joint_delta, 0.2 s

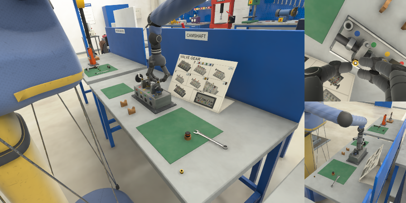R joints 86 20 -107 106 -73 -9 65, 658 6 150, 0 0 -100, -33 94 0, 12, tips 0 -18 159, 15 17 160, -15 16 160. Torso joints 881. Camera -11 -726 539, 56 68 -47, 74 -67 -10

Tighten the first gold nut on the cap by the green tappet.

R521492472504526513254499t500499500i500500501m500500500 T499
